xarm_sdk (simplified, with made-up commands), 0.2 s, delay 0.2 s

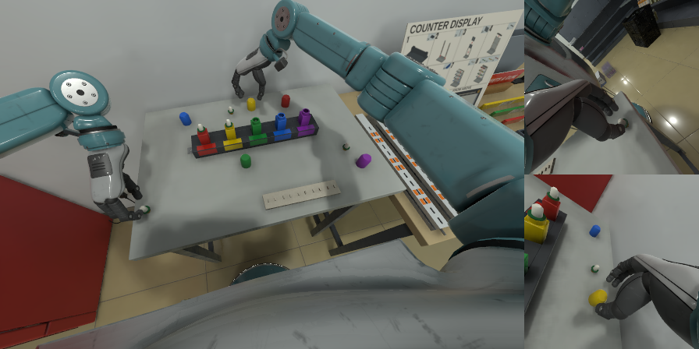R 693 -105 55, 0 0 -100, 50 87 0, 47, tips 15 16 124, 24 78 125, 6 78 125. L 391 227 47, -10 0 -99, 99 -1 -10, 28, tips 15 -26 124, 23 -68 125, 6 -69 125. Base. Camera 186 -16 422, 48 -12 -87, -25 -97 0
right.set_servo_cartesian([693.0, -104.8, 55.3, -179.9, -0.2, 150.0])
right.set_gripper_position(412)
right.move_thumb(15.5, 16.3, 124.1)
right.move_index(23.7, 77.7, 125.3)
right.move_middle(6.2, 77.9, 125.1)
left.set_servo_cartesian([391.3, 227.4, 46.8, -174.2, 0.1, 89.5])
left.set_gripper_position(245)
left.move_thumb(15.1, -25.5, 124.4)
left.move_index(23.4, -67.8, 125.1)
left.move_middle(6.1, -68.6, 125.4)
base.move(0.0, 0.0, 0.0)

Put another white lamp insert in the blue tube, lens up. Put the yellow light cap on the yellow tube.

right.set_servo_cartesian([692.4, -106.7, 45.9, -179.8, -0.1, 150.0])
right.set_gripper_position(354)
right.move_thumb(15.4, 21.1, 124.1)
right.move_index(23.7, 72.8, 125.3)
right.move_middle(6.2, 73.0, 125.1)
left.set_servo_cartesian([390.7, 226.7, 40.5, -174.3, 0.0, 90.0])
left.set_gripper_position(183)
left.move_thumb(15.1, -30.5, 124.4)
left.move_index(23.4, -63.8, 125.1)
left.move_middle(6.1, -63.6, 125.4)
